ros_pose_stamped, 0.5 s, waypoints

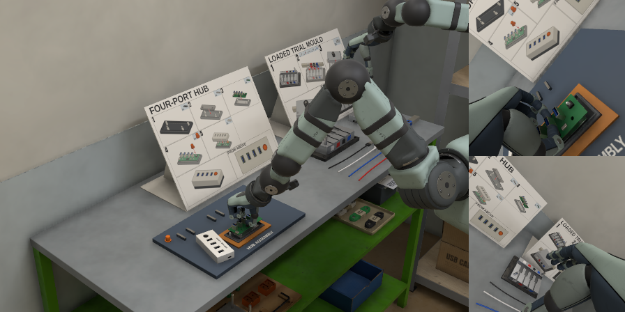R 481 38 342, 0 0 -100, 100 0 0, 81, tips 13 -10 103, 18 89 104, 3 90 105, -11 90 102. L 418 458 39, 2 1 -100, -97 -26 -2, 4, tips 15 -26 90, 16 -48 92, 5 -38 53, -9 -36 47. Camera -632 1223 938, 72 -50 -48, -57 -82 1
right_pose: {position: {x: 0.4811, y: 0.0382, z: 0.3418}, orientation: {x: 0.707, y: 0.707, z: -0.002, w: 0.000}}
right_gripper: {position: 0.0806}
right_thumb: {thumb_x: 0.0125, thumb_y: -0.0103, thumb_z: 0.1033}
right_index: {index_x: 0.0178, index_y: 0.0890, index_z: 0.1043}
right_middle: {middle_x: 0.0033, middle_y: 0.0896, middle_z: 0.1053}
right_ring: {ring_x: -0.0106, ring_y: 0.0899, ring_z: 0.1022}
left_pose: {position: {x: 0.4176, y: 0.4579, z: 0.0386}, orientation: {x: -0.792, y: 0.610, z: -0.007, w: 0.010}}
left_gripper: {position: 0.0041}
left_thumb: {thumb_x: 0.0147, thumb_y: -0.0263, thumb_z: 0.0902}
left_index: {index_x: 0.0161, index_y: -0.0483, index_z: 0.0919}
left_middle: {middle_x: 0.0052, middle_y: -0.0377, middle_z: 0.0528}
left_ring: {ring_x: -0.0085, ring_y: -0.0357, ring_z: 0.0465}

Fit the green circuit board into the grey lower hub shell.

right_pose: {position: {x: 0.4806, y: 0.0383, z: 0.3421}, orientation: {x: 0.707, y: 0.707, z: -0.001, w: 0.000}}
left_pose: {position: {x: 0.4209, y: 0.4582, z: 0.0352}, orientation: {x: -0.792, y: 0.609, z: -0.016, w: 0.027}}
left_gripper: {position: 0.0000}
left_thumb: {thumb_x: 0.0156, thumb_y: -0.0343, thumb_z: 0.0868}
left_index: {index_x: 0.0171, index_y: -0.0408, index_z: 0.0881}
left_middle: {middle_x: 0.0052, middle_y: -0.0377, middle_z: 0.0527}
left_ring: {ring_x: -0.0085, ring_y: -0.0358, ring_z: 0.0465}
